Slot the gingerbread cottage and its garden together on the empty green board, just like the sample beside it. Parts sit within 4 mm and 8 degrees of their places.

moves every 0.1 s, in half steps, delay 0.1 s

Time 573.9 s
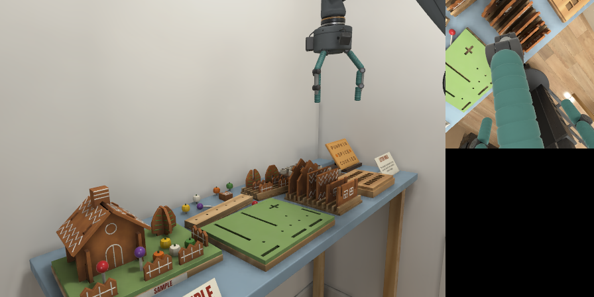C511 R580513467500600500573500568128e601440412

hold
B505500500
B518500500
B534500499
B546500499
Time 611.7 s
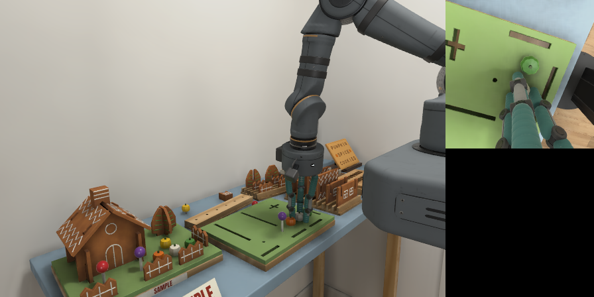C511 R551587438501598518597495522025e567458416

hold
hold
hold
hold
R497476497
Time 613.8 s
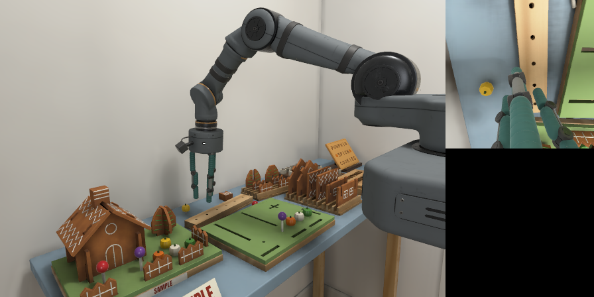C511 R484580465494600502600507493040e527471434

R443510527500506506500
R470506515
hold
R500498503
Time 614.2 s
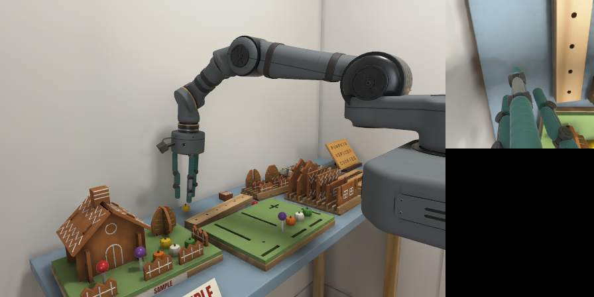C511 R471581471491600501599509488040e520483436

hold
R499502501
R499508501
R499518501
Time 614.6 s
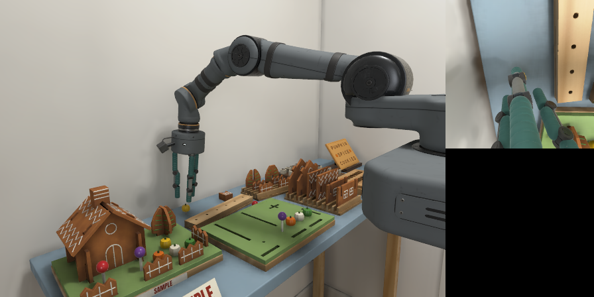C511 R471581471490600501599510488040e520483436

R496528501
R496534501
R496536501
R497534500
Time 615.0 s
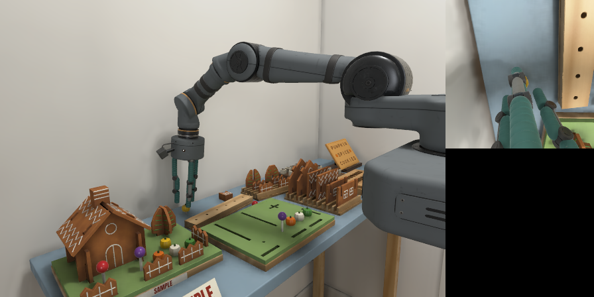C511 R471587471491600501599509488040e519487436

R497520500
hold
hold
R501500501500500500478
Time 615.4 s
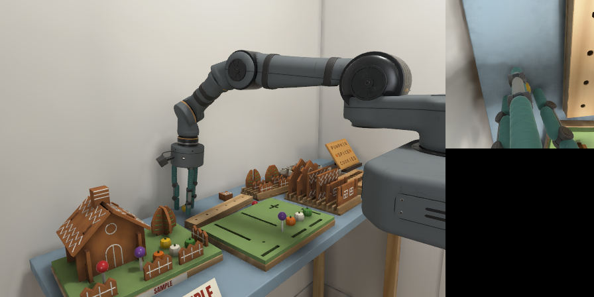C511 R470591471490600501599510488040e518491436

hold
hold
hold
hold
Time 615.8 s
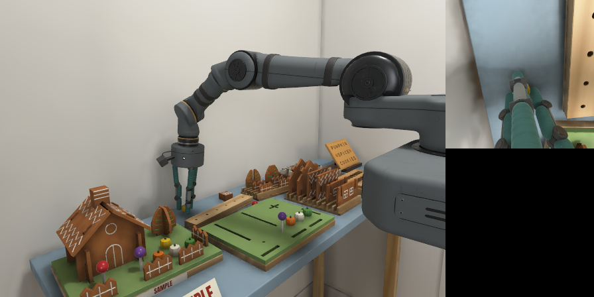C511 R470591471490600501599510488027e518491437

hold
hold
hold
R518482493500494500500
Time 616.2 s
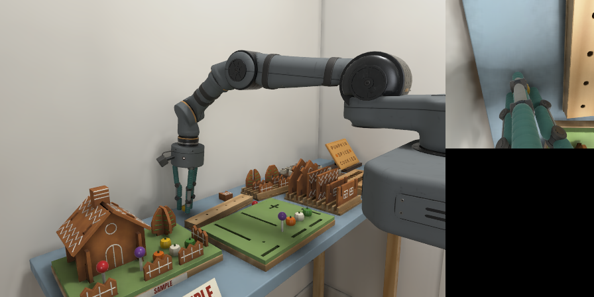C511 R470591471490600501599510488024e518491437

R538466485500488500500
R567456477500478500500
R587458469499472499500
R598460466497468497500
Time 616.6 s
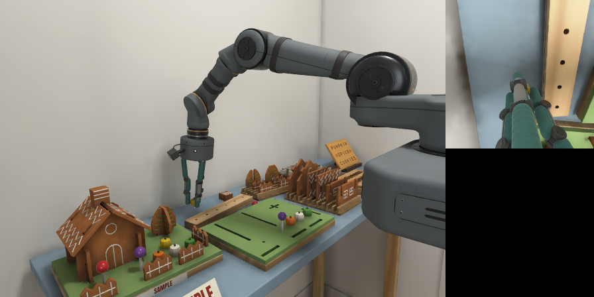C511 R480584468490599501599510500024e524479436

R600466465497466497500e574434495
R602472465496464499500
R605478465496464499500
R605488465499464499500
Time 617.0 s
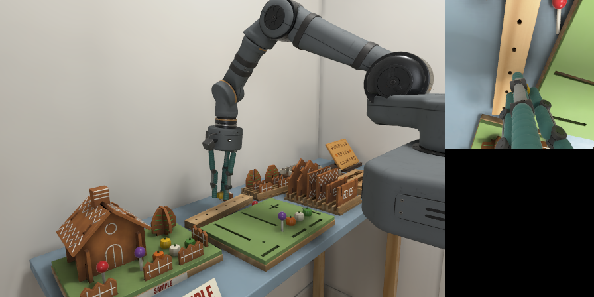C511 R499578461490600499597510522024e539463435

R605496462499464499500
R605506462499464499500
R605512465499464499500
R601518466499466499500
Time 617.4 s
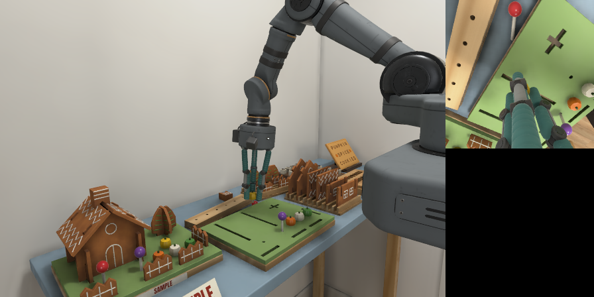C511 R524577453491600496586510550024e554455434

R594520468499468499500
R574524476499476499500
R548526484499484499500
R523518492499492499500
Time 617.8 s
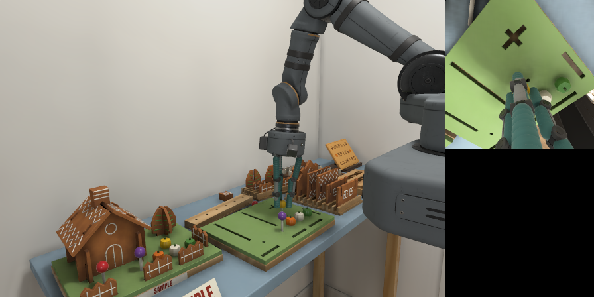C511 R542581447492600494574510566024e565454434

hold
hold
hold
R501502501501500501500
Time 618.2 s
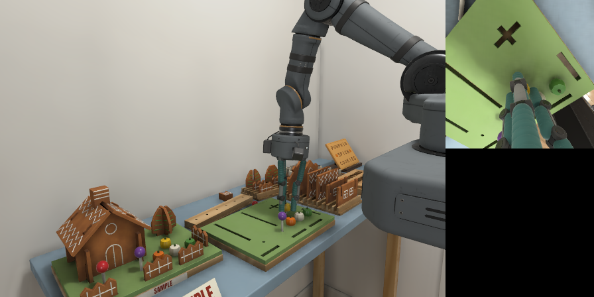C511 R544583446493600494573509568024e566455434

R501504501503500503500
R503504500504500504500
R501504499503500506500
R500508500503500506500
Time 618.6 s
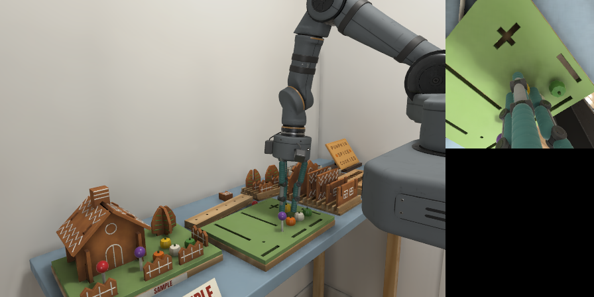C511 R544584446491599496573510568024e567455434

R500512500
R500516500
R500516500
R500510500
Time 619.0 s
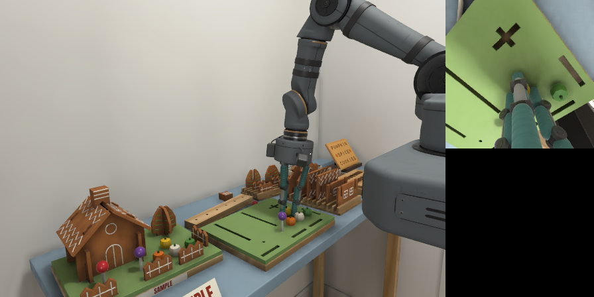C511 R544587446489599497572510568024e569458433

hold
hold
R500502500
R500500500500500500510
hold
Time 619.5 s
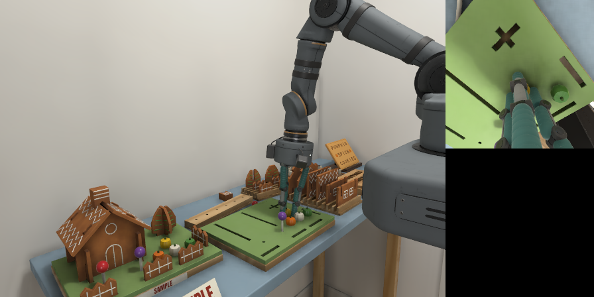C511 R544587446489599497572510568024e568458434

hold
hold
hold
hold
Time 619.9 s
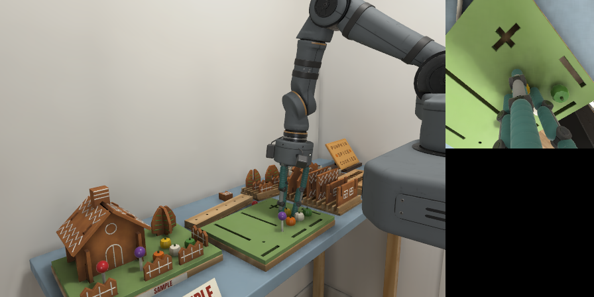C511 R544587446489599497572510568034e568458434

R501478501
R503456506500502500500
R501452510506510497500
R500466514510520493500
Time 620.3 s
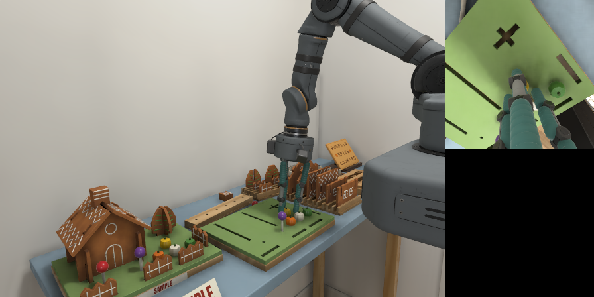C511 R545582447489599497573510568034e570454433

R496484515511524492500
R491498511510522493500e463488494
R491504508510522493500e489510480
R497502514514526492500e502516470
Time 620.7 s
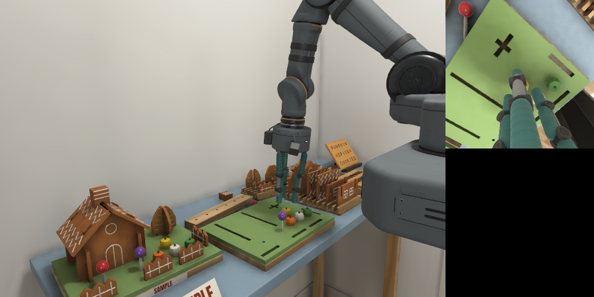C511 R544578449493600505582503557034e564448431

R498500518516532490500
R491502520517532492500
R490504521518532493500
R493502521518534496500
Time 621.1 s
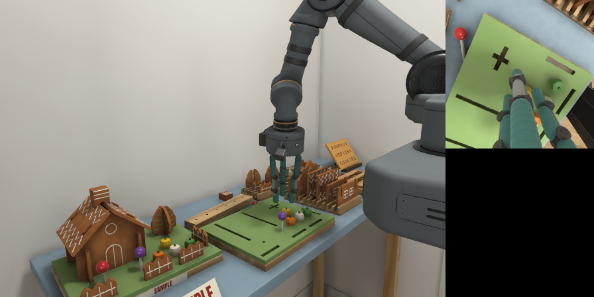C511 R543578452501599515591493540034e563452425

R493502521518534499500
R491504520518534502500
R490504521517534503500
R490504521515532507500
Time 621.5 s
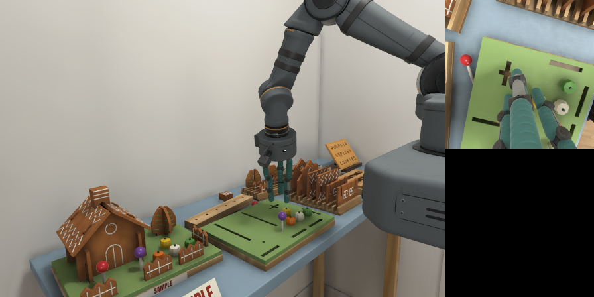C511 R541579456509596527598487516034e561458422

R490504521515532510500
R491504520515532513500
R490504521514530514500
R488504522511530517500
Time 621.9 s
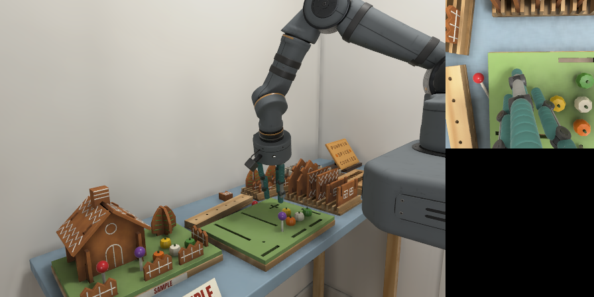C511 R539580462511593536599493487034e560462420

R488504522511530520500
R487504521508528523500
R488504520505526526500
R488504520504524527500
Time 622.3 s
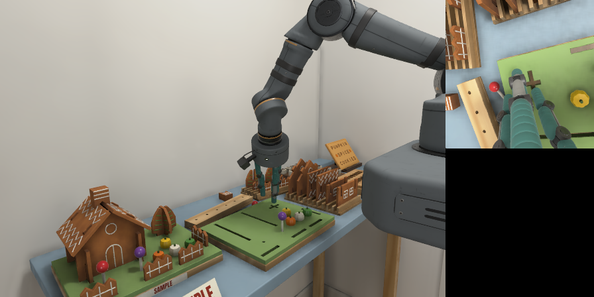C511 R536581466507591541593509465034e563466419

R488504520502524528500
R487504518500522528500
R487502518498520530500
R488502517497520531500
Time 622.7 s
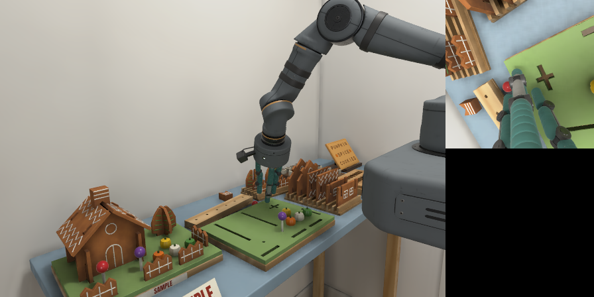C511 R534582470496591542582527449034e568469419

R490502515494520531500
R487502515492518532500
R487504515492516532500
R490504515491516531500
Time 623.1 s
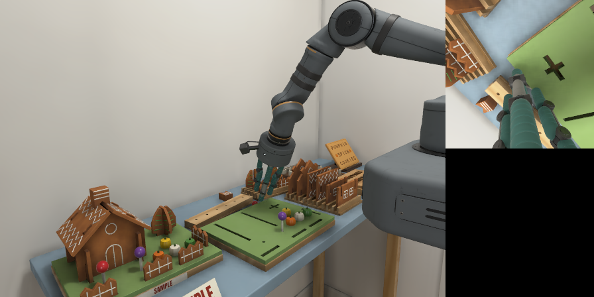C511 R531582474481590540565542437034e575471420

R490504515491516531500
R490506515493514524500
R491508511496510515500
R494504506498504510500
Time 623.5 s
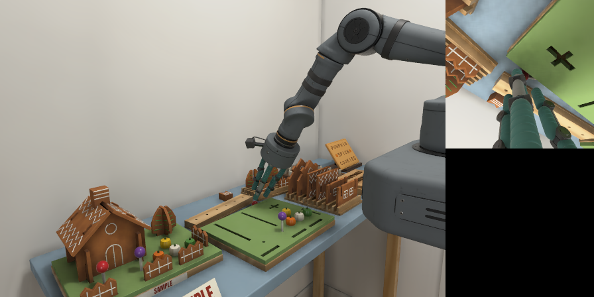C511 R529583477468587538549549428034e581475422

hold
hold
hold
R499508504
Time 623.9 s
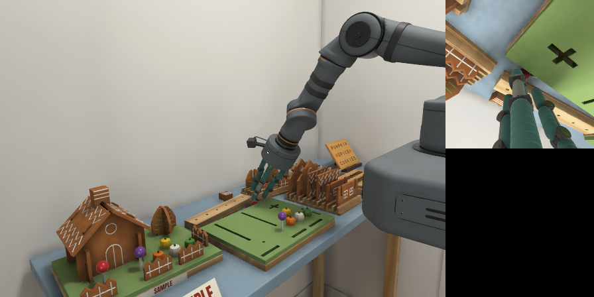C511 R528584478464585538544551426035e582476422

R496516507500502500500
R491522511
R489524511
R489526511
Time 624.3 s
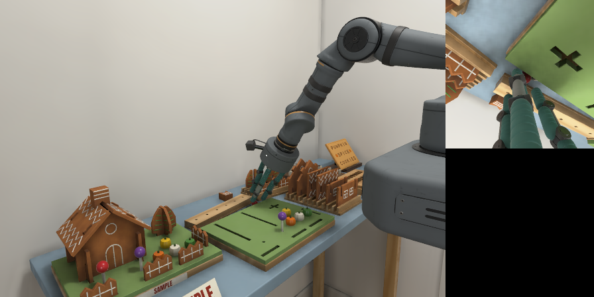C511 R527587479465585538543551426034e581479424

R490524510
R494514508
hold
R500500500500500500489
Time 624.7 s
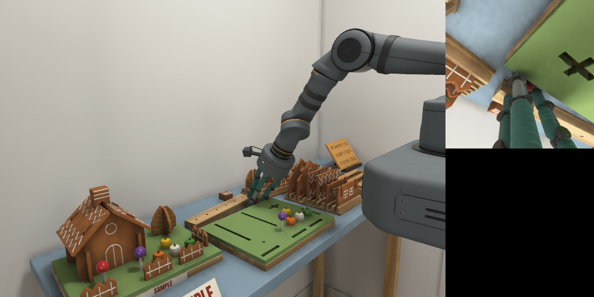C511 R525591481465585538543551426034e579484426

hold
hold
hold
hold
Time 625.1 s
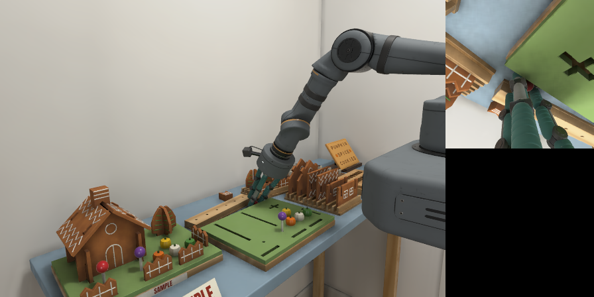C511 R525592481465585538543551426026e579484426

hold
R499478499
R497454494501500499500
R489436474500500494500
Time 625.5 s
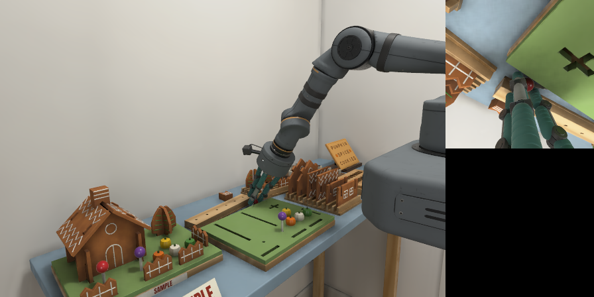C511 R525590481465585538543551426026e579482425

R480436450496500490500
R467454426493498484500
R463478413492498480500
R460492405493498479500
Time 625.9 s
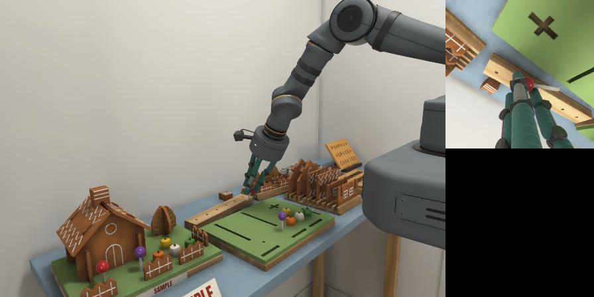C511 R520577469471589536548546425026e575469420

R461496402493498479500
R461498402493498479500e433484465
R460502405492498480500
R463512413493500482500
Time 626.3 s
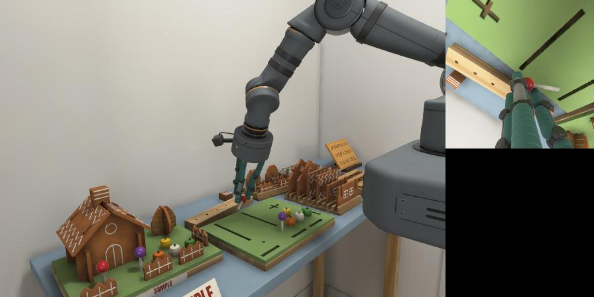C511 R513576451483593532554536424026e563464412

R467522423496500484500
R478532449496498490500
R489536474
R499524493499500499500
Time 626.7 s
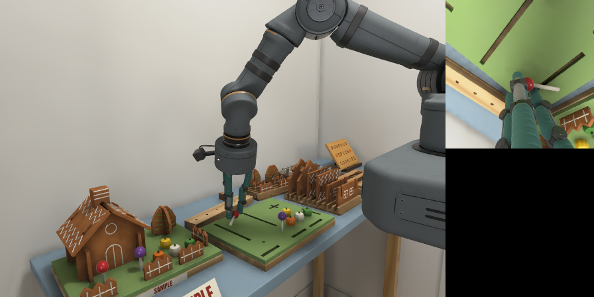C511 R506580435493596529558527423026e551467406

R500510497
hold
hold
hold
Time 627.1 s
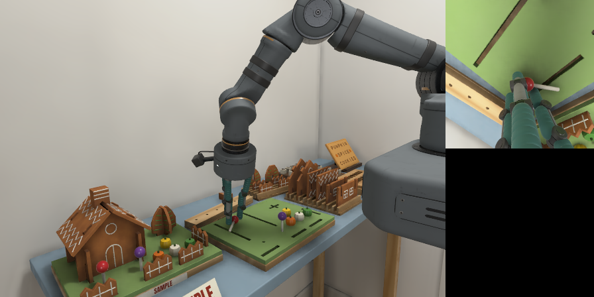C511 R506583434494596528558526423026e549469406

R501504501
R500506500
R500508500
R499508501500500500511
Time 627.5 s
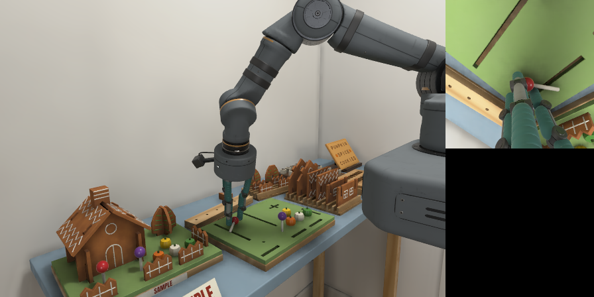C511 R506584434494596528558526423026e549469406

hold
R500502500
hold
hold
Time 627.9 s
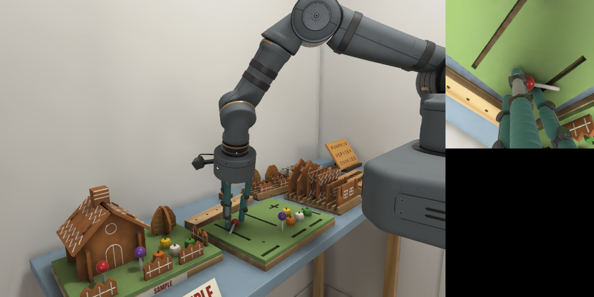C511 R505585435494596528558526423037e549470406

hold
R502478493
R503458489497502500500
R504458490490510501500
R506472494483518500500
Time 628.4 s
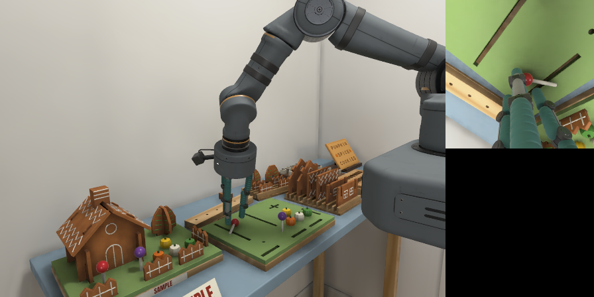C511 R506581433494596527558526423037e550467405

R504486501477524500500
R501494501476526501500
R503498503476526501500
R504498504476526501500
